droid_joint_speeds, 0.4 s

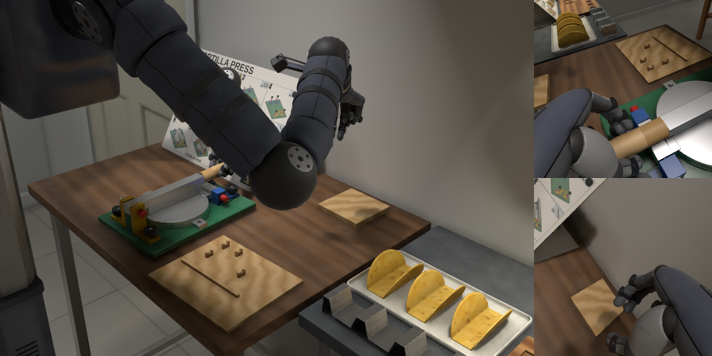R joints 20 48 -22 115 48 -71 10, 508 -250 224, 0 0 -100, 91 42 0, 32, tips 15 23 124, 24 70 125, 6 70 125, -10 40 66, -21 39 60. L joints 50 22 -77 69 104 -69 -52, 420 23 81, -46 1 -89, 4 100 -1, 31, tips 16 -22 124, 24 -68 125, 11 -68 125, -11 -43 56, -22 -42 51. Torso joints 919. Base. Camera -333 -988 699, 59 66 -46, 75 -67 0

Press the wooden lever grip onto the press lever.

[0.00, 0.00, 0.00, 0.00, 0.00, 0.00, 0.00, 0.67, 0.000, 0.000, 0.000, 0.000, 0.000, 0.000, 0.000, 0.000, 0.000, 0.000, 0.000, 0.000, 0.000, 0.000, 0.000, 0.11, 0.09, -0.05, 0.19, 0.06, 0.00, 0.14, 0.58, -0.002, 0.000, 0.000, 0.000, -0.004, 0.000, -0.007, -0.005, 0.000, 0.000, 0.004, 0.013, 0.000, 0.006, 0.012, 0.000, 0.000, 0.000, 0.000]
